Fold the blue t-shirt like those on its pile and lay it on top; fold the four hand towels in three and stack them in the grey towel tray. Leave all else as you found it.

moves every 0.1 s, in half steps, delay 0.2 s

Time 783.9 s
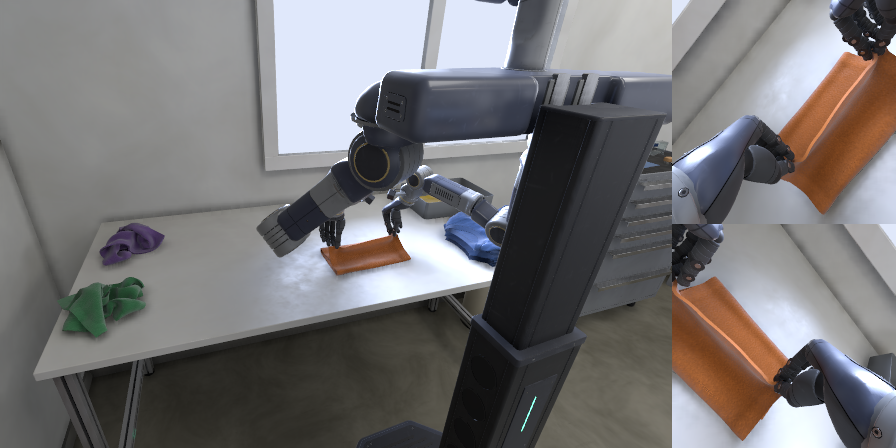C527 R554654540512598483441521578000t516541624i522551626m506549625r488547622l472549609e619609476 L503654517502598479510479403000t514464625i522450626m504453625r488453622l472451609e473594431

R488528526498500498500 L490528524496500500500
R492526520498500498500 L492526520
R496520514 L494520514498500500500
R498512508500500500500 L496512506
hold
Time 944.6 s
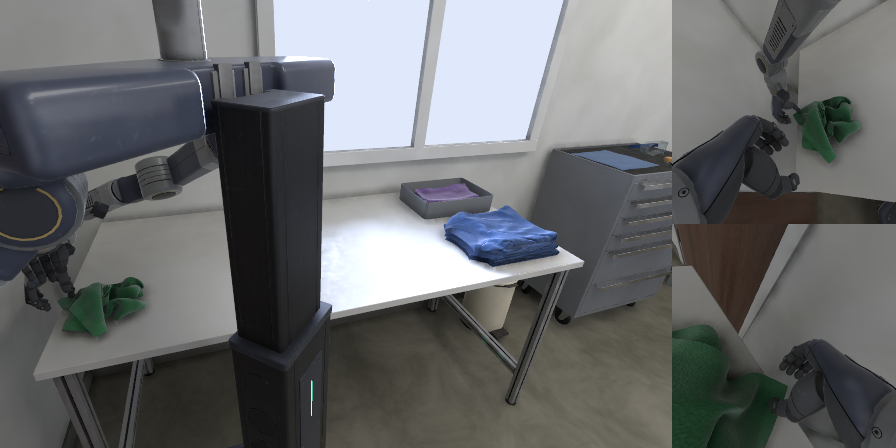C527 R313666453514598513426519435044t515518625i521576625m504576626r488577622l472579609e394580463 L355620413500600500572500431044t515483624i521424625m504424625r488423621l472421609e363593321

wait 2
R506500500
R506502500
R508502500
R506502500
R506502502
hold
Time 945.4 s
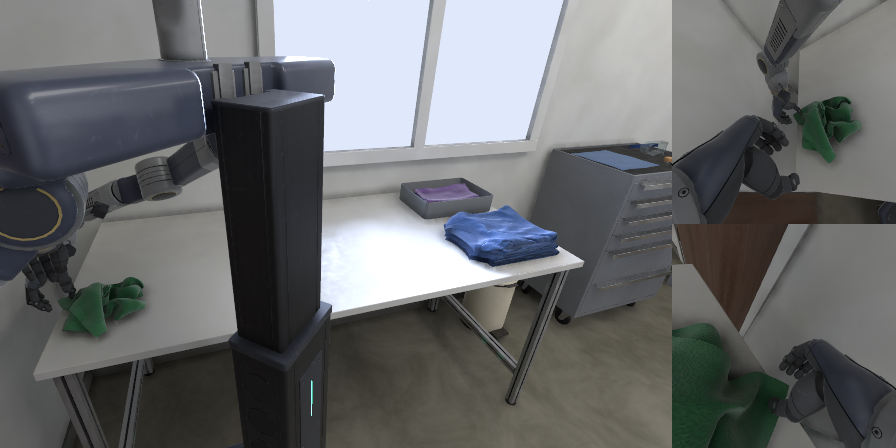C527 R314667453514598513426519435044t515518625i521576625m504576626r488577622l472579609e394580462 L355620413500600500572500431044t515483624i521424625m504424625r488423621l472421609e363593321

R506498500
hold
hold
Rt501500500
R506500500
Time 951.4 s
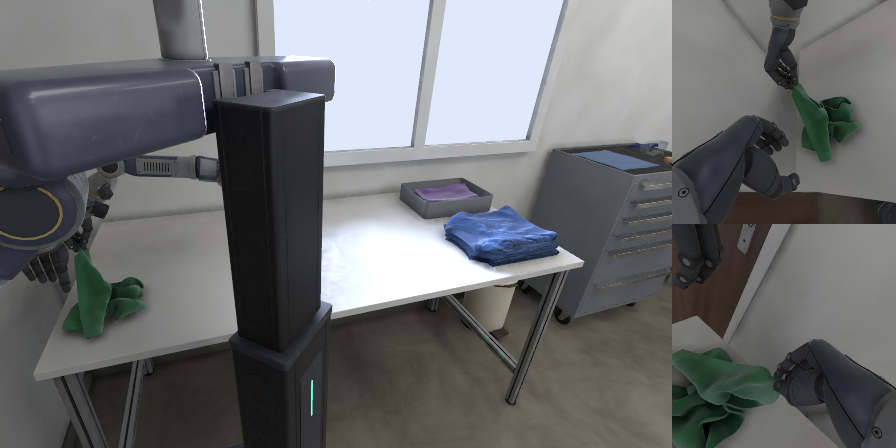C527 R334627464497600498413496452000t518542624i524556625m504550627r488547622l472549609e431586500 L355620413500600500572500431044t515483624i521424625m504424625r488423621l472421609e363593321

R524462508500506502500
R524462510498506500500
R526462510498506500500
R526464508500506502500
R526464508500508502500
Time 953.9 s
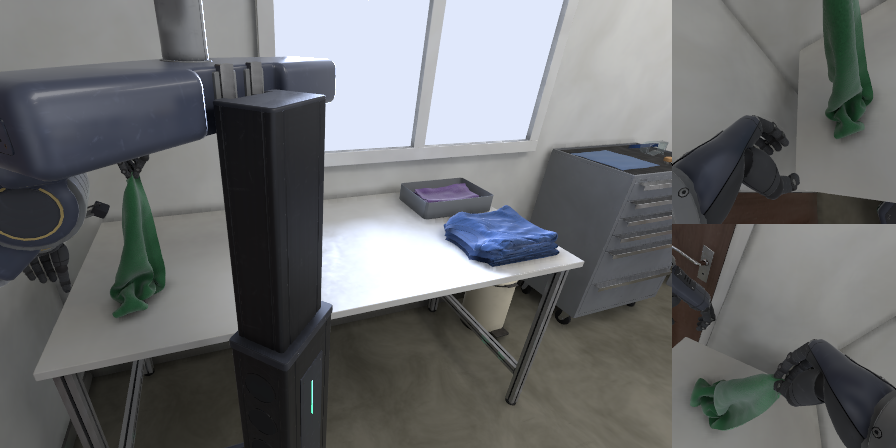C527 R372580477483599497403483485000t517542624i524556625m504550627r488547622l472549609e464580510 L355620413500600500572500431044t515483624i521424625m504424625r488423621l472421609e363593321

R532474505500504504500e524490500
R528478504500504502500e522490502
R522482504498504502500e516494500
R514490502
hold
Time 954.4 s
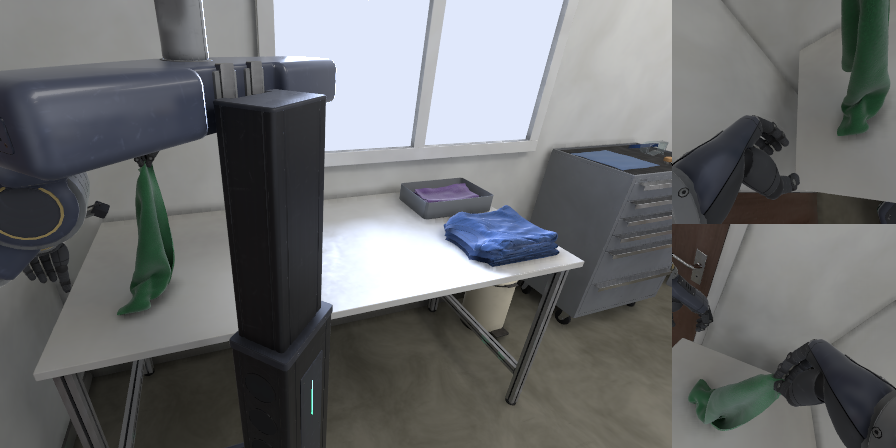C527 R380574479480598498402480490000t517542624i524556625m504551627r488547622l472549609e470578510 L355620413500600500572500431044t515483624i521424625m504424625r488423621l472421609e363593321

R502498498
R502498498
hold
hold
hold
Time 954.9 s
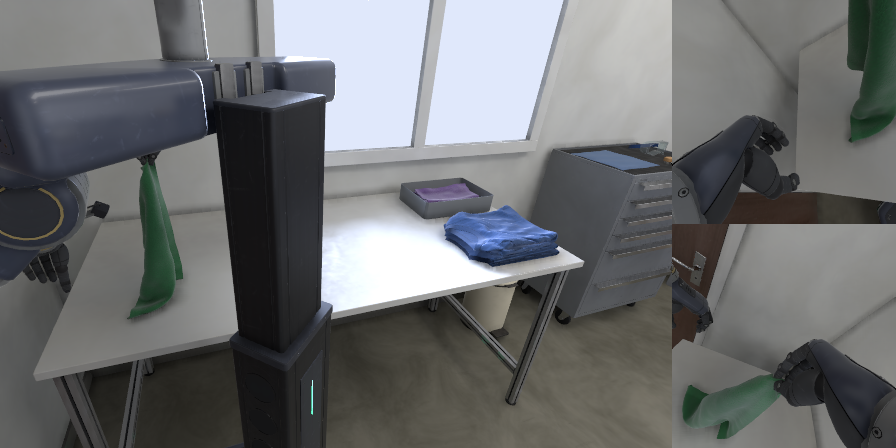C527 R381574479480598497402480490000t517542624i524556625m504551627r488547622l472549609e471578509 L355620413500600500572500431044t515483624i521424625m504424625r488423621l472421609e363593321

hold
hold
hold
hold
hold
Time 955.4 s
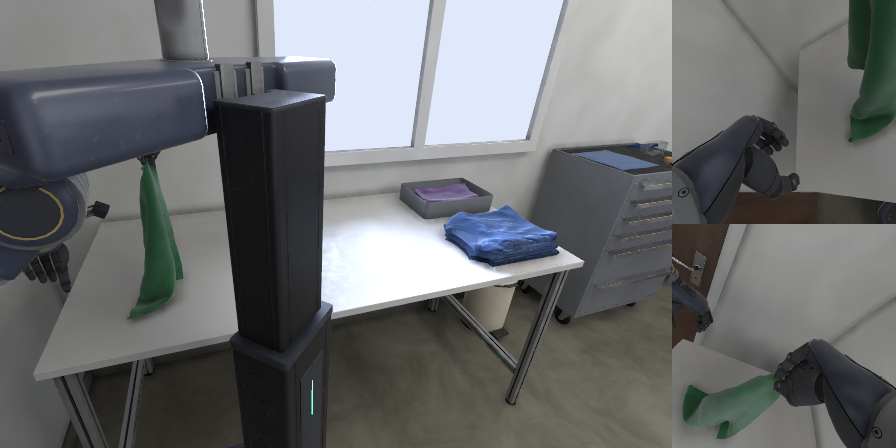C527 R381574479480598497402480490000t517542624i524556625m504551627r488547622l472549609e471578509 L355620413500600500572500431044t515483624i521424625m504424625r488423621l472421609e363593321

hold
hold
hold
hold
hold
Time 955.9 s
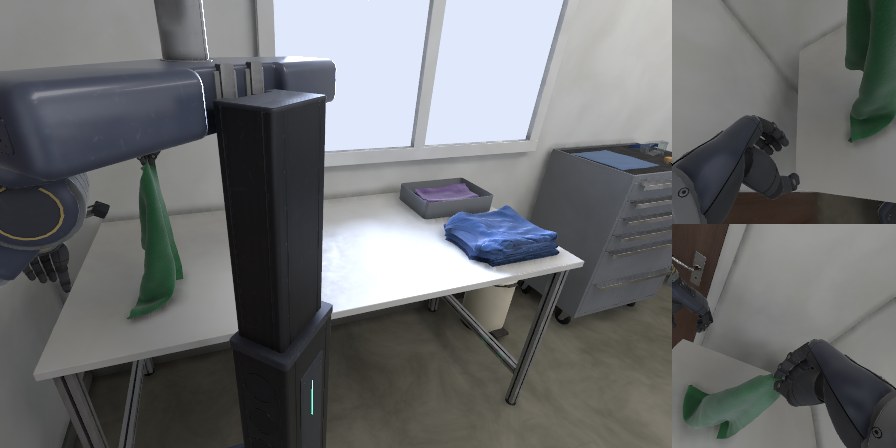C527 R381574479480598497402480490000t517542624i524556625m504551627r488547622l472549609e471578509 L355620413500600500572500431044t515483624i521424625m504424625r488423621l472421609e363593321

L498496506504500496500
L496494516508500492500
L494494526514498488500
L493492534518498486500
L491490540520498484500
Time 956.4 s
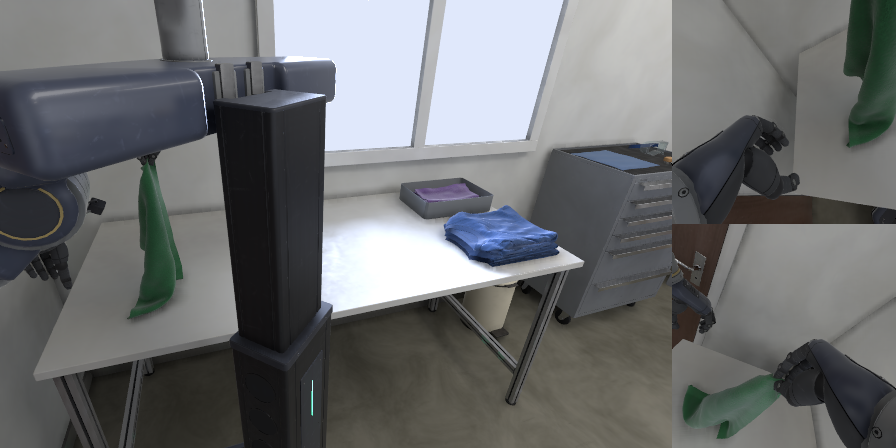C527 R381574479480598497402480490000t517542624i524556625m504551627r488547622l472549609e471578509 L354619417506600506573500431044t515483624i521424625m504424625r488423621l472421609e363595322

L489488542520498484500
L489490542520496482500
L489490542522496482500
L491490542522498482500
L491490542522498482500e498506514
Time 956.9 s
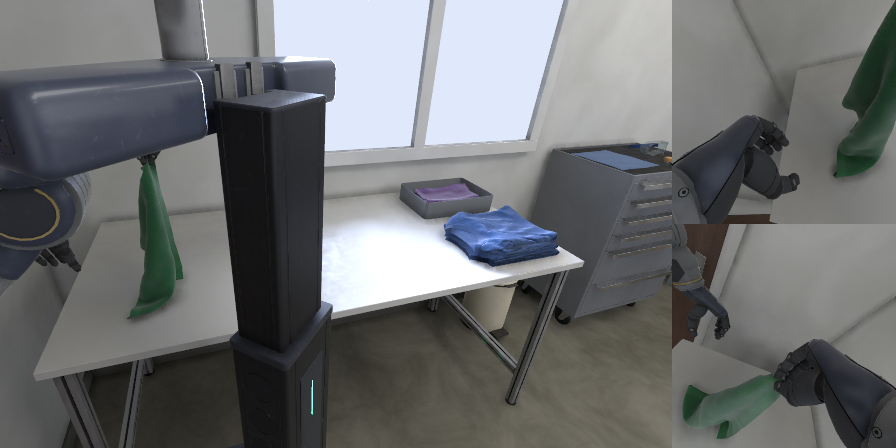C527 R381574479480598497402480490000t517542624i524556625m504551627r488547622l472549609e471578509 L351617430522595524574500433044t515483624i521424625m504424625r488423621l472421609e364598326

L491490542522498482500e498504516
L489490542522498482500
L491492540520496484500
L493492536518496486500
L494494528514498488500
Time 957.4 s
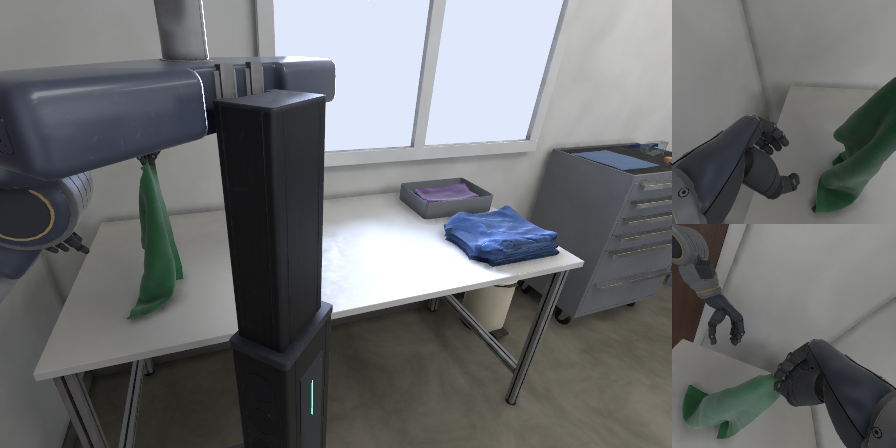C527 R381574479480598497402480490000t517542624i524556625m504551627r488547622l472549609e471578509 L348614443536583542576500435044t515483624i521424625m504424625r488423621l472421609e365600331

L494496518510500492500
L498496508506500496500
hold
hold
hold
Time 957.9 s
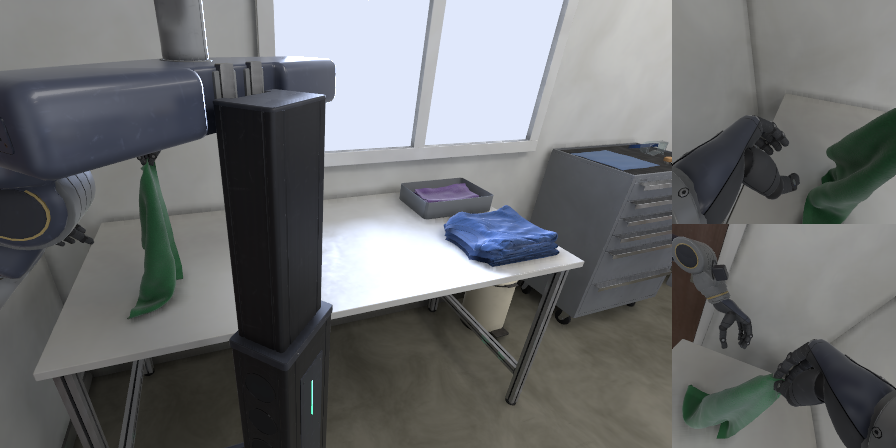C527 R381574479480598497402480490000t517542624i524556625m504551627r488547622l472549609e471578509 L347613448542577549576500435044t515483624i521424625m504424625r488423621l472421609e365601333

hold
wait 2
R502496498502498500500
R502490498502492500500
R504486498500488500500
R504486498500484500500
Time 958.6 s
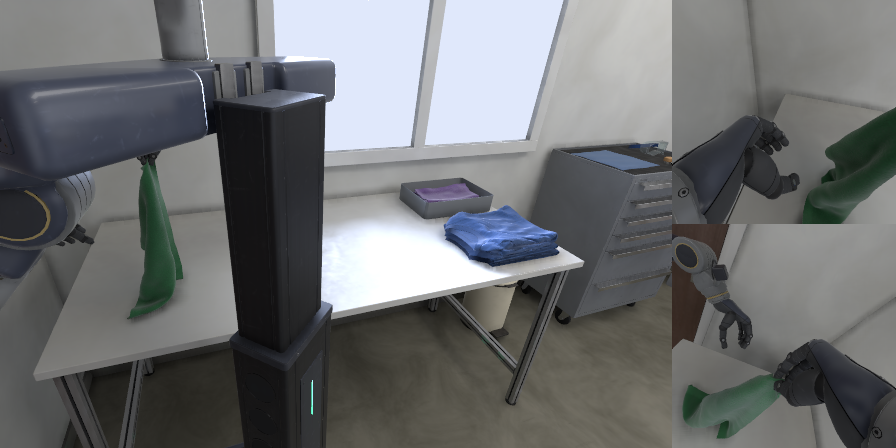C527 R381573479480598498403480489000t517542624i524556625m504551627r488547622l472549609e470577510 L347613448542577549576500435044t515483624i521424625m504424625r488423621l472421609e365601333

R504484498500480500500
R504482498500480498500
R502482498500480498500
R502484498502480500500
R504484498502480500500
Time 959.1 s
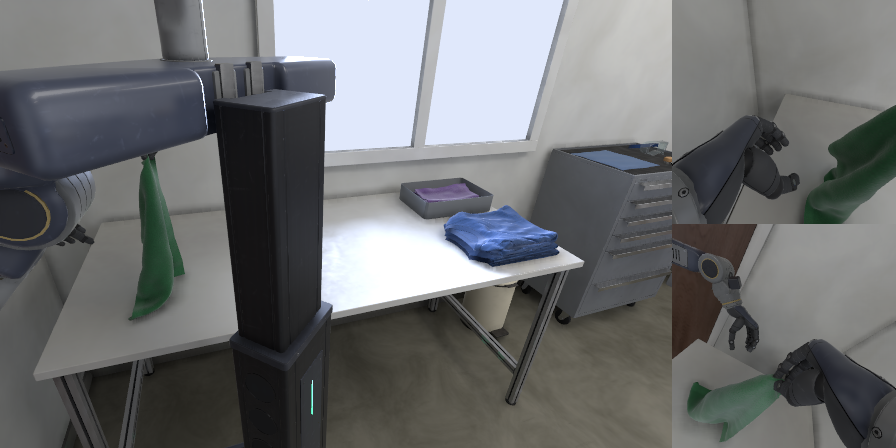C527 R382569479482598495406481473000t517542624i524556625m504550627r488547622l472549609e468575511 L347613448542577549576500435044t515483624i521424625m504424625r488423621l472421609e365601333

R504484498500480500500
R502486498500480500500
R502490498500480498500
R502490496500478498500
R502490496502478498500e486486508
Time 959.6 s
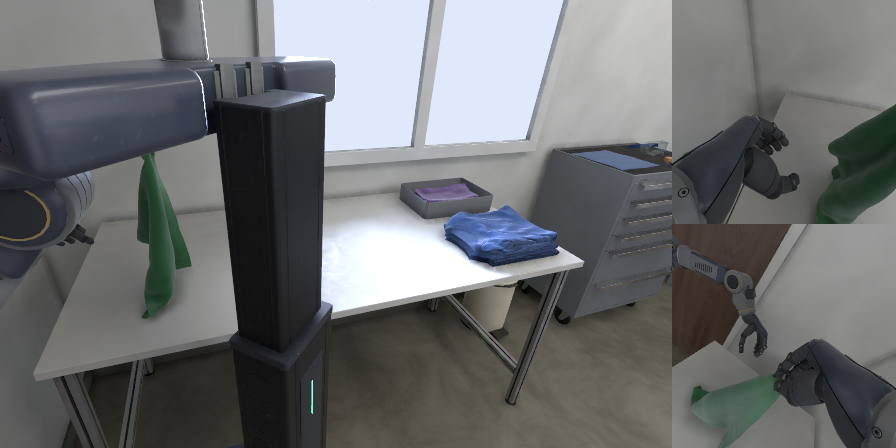C527 R382565479484598492413482455000t518542624i524556625m504550627r488547622l472549609e465573513 L347613448542577549576500435044t515483624i521424625m504424625r488423621l472421609e365601333

R500492498502480500500e488486506
R500492498502480500500
R502492498502480498500
R502492496502480498500 L500500498
R502492496502480500500
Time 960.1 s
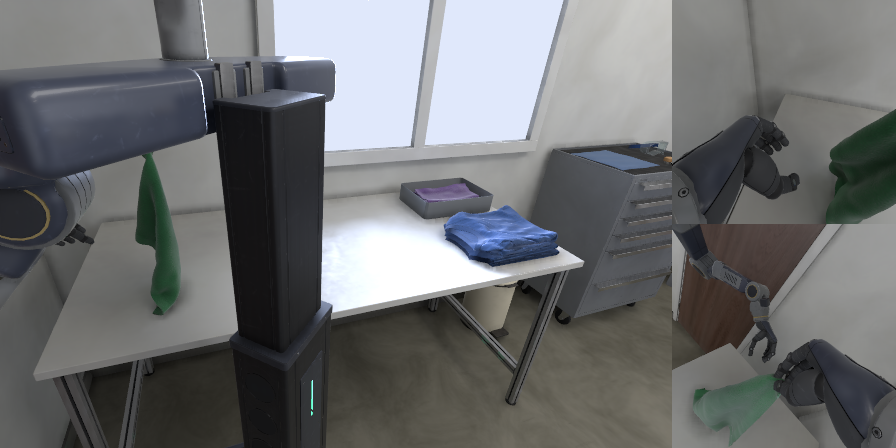C527 R382563479487599490423483438000t518543624i524556625m504550627r488547622l472549609e461570514 L347613448542577549576500435044t515483624i521424625m504424625r488423621l472421609e365601333

R500492498500480500500
R502494498500480498500
R502494496502480498500
R502492496502480498500
R500494498502480498500
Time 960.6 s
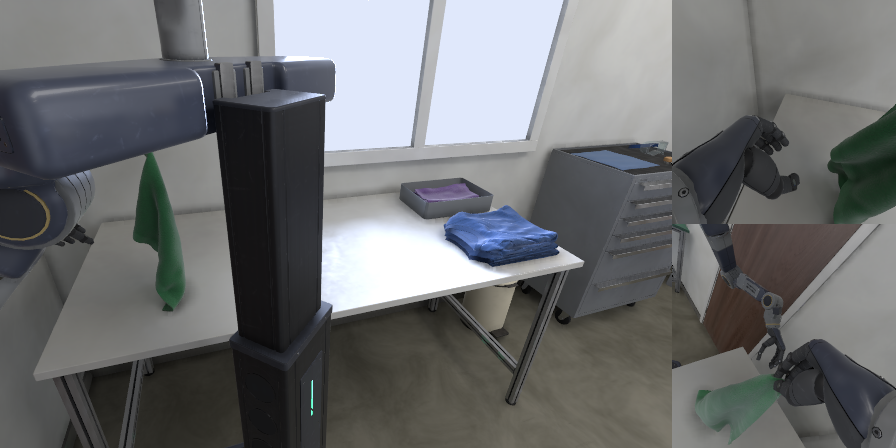C527 R382562479490599489436485424000t518543624i524556625m504550627r488547622l472549609e455568515 L347613448542577549576500435044t515483624i521424625m504424625r488423621l472421609e365601333

R500494498502480500500e484486504
R502496496502480500500e494474508
R502496496502480498500e494472508
R502496498502480498500e490476506
R502496498500480500500e490480504
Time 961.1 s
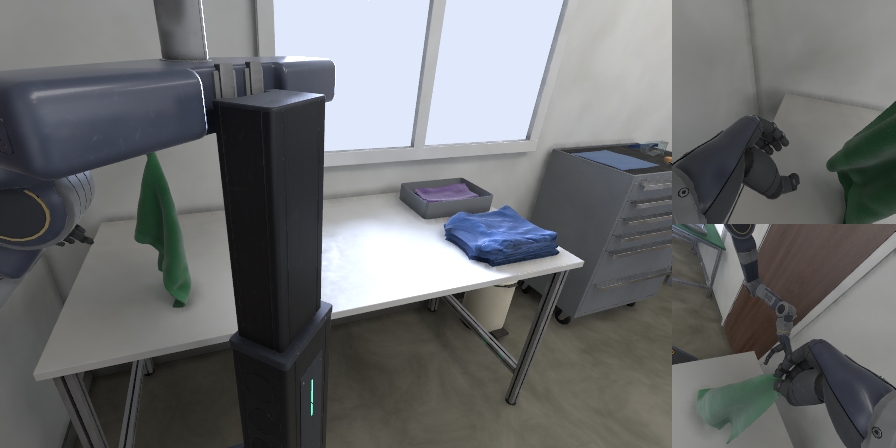C527 R382561479493599489452487413000t518543624i524556625m504550627r488547622l472549609e452562517 L347613448542577549576500435044t515483624i521424625m504424625r488423621l472421609e365601333

R502496498500482500500
R502498496502486500500e490482502
R502498496502490500500e498480504
R502498498
hold
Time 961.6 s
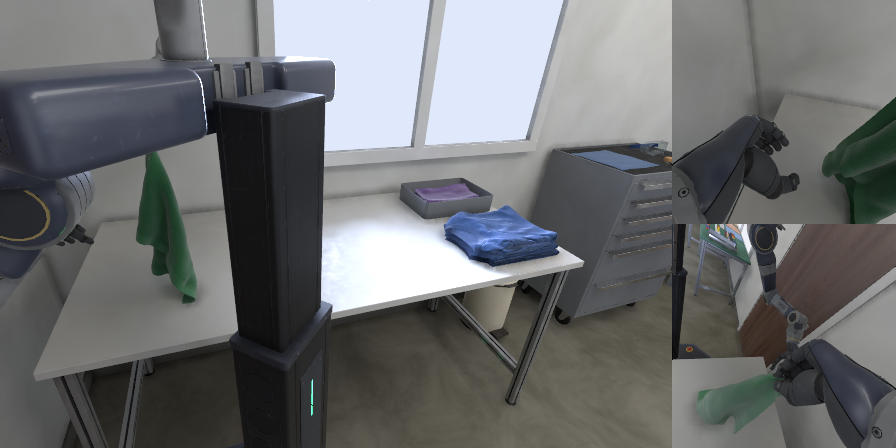C527 R382560479495599489467488406000t518543624i524556625m504550627r488547622l472549609e450557518 L347613448542577549576500435044t515483624i521424625m504424625r488423621l472421609e365601333

hold
hold
hold
hold
R502498496
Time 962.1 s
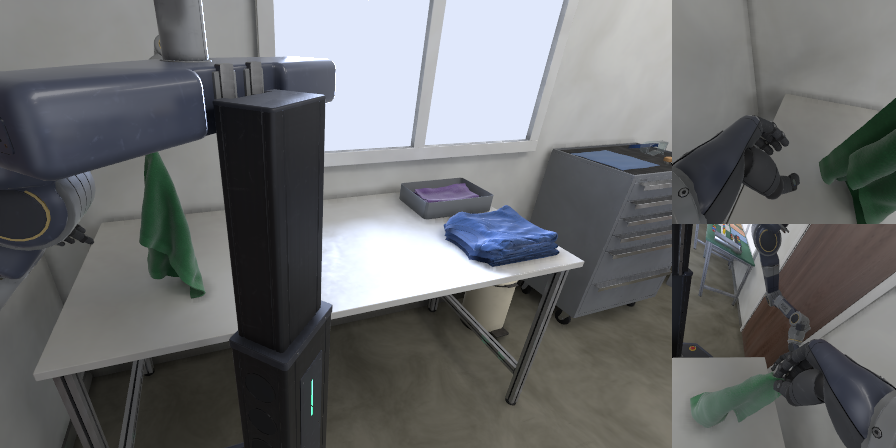C527 R382560479495599489468488406000t518543624i524556625m504550627r488547622l472549609e450557518 L347613448542577549576500435044t515483624i521424625m504424625r488423621l472421609e365601333

hold
hold
R502500496
hold
hold
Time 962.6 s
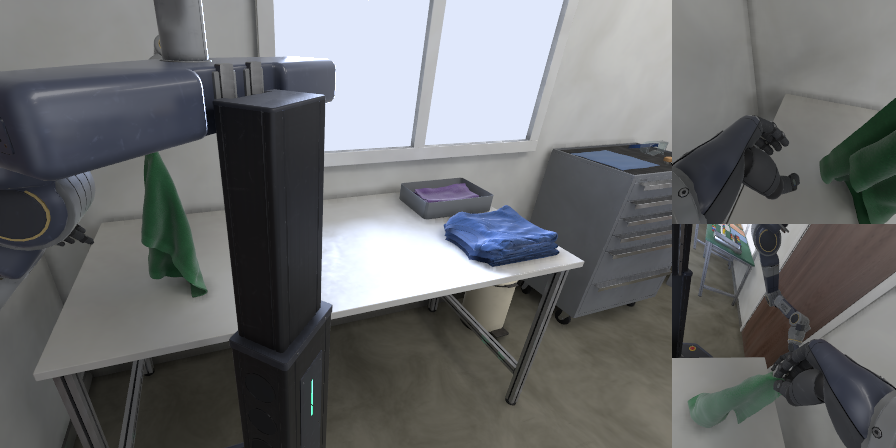C527 R382560479495599489468488406000t518543624i524556625m504550627r488547622l472549609e450557518 L347613448542577549576500435044t515483624i521424625m504424625r488423621l472421609e365601333

hold
hold
hold
hold
hold
